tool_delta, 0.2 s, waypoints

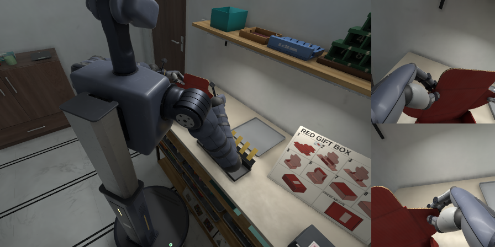R 190 642 948, -36 59 72, 89 0 45, 0, tips 14 41 124, 28 51 125, 6 54 126, -10 43 56, -22 41 51. L 2 605 1080, 73 58 -37, -46 1 -89, 0, tips 15 -41 124, 22 -53 125, 6 -52 125, -10 -43 56, -22 -41 51. Base. Camera 807, 2 67 74, 100 -2 0

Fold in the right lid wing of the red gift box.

R501488500485501510500t505532483i492486494m498481489r500500500l500500500 L497501503499500500500t502471485i498515493m498519487r500500500l500500500 B500500500
